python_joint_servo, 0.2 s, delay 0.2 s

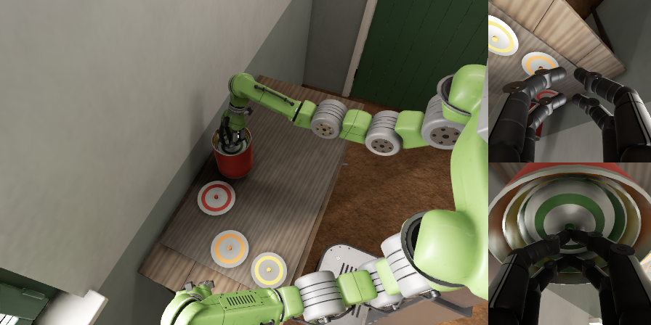R joints 0 47 26 30 60 -117 -119, 712 -107 171, 12 35 -93, -95 32 0, 0, tips 18 -6 146, 18 10 146, -18 5 146, -18 -6 146. L joints 38 6 83 28 142 151 -48, 520 421 245, 25 -28 -93, 75 67 0, 8, tips 18 12 146, 18 -12 147, -18 -11 146, -18 11 146. Torso joints 768. Base. Camera 281 491 1167, 29 -46 -84, -90 -44 -6
right.servo_j([-0.003, 0.812, 0.461, 0.522, 1.041, -2.035, -2.075])
right.gripper.move(0.000)
right.move_thumb(0.018, -0.006, 0.146)
right.move_index(0.018, 0.010, 0.146)
right.move_middle(-0.018, 0.005, 0.146)
right.move_ring(-0.018, -0.006, 0.146)
left.servo_j([0.663, 0.113, 1.445, 0.491, 2.472, 2.631, -0.839])
left.gripper.move(0.008)
left.move_thumb(0.018, 0.012, 0.146)
left.move_index(0.018, -0.012, 0.147)
left.move_middle(-0.018, -0.011, 0.146)
left.move_ring(-0.018, 0.011, 0.146)
torso.move(0.768)
base.move(0.000, 0.000, 0.000)

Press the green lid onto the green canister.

right.servo_j([-0.002, 0.799, 0.457, 0.530, 1.035, -2.024, -2.085])
right.move_thumb(0.018, 0.006, 0.140)
right.move_index(0.018, -0.007, 0.138)
right.move_middle(-0.018, -0.010, 0.138)
right.move_ring(-0.018, 0.010, 0.138)
left.servo_j([0.662, 0.114, 1.443, 0.491, 2.472, 2.630, -0.837])
left.move_thumb(0.018, 0.012, 0.147)
left.move_middle(-0.018, -0.012, 0.146)
left.move_ring(-0.018, 0.012, 0.146)
